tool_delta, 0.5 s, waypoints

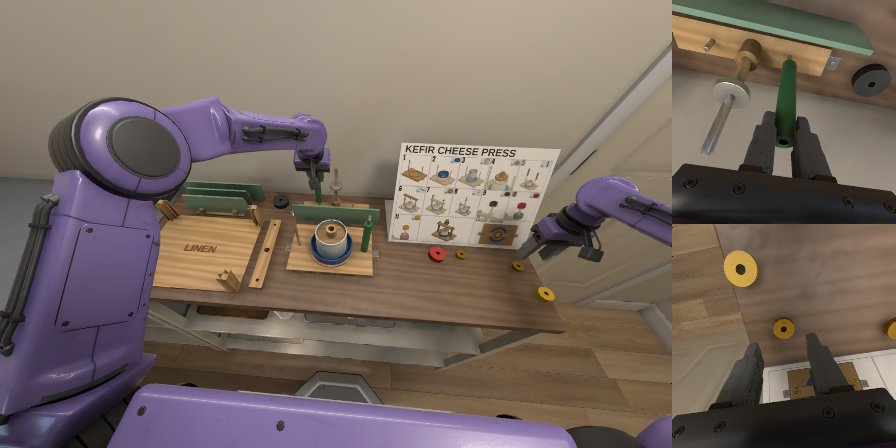R 536 521 320, 0 100 -1, -100 0 7, 47. L -61 453 563, 3 91 42, -100 0 7, 21. Base. Camera 603, 0 78 63, 100 0 0

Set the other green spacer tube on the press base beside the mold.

R501500500500500500500 L570533302500500500491 B500500500
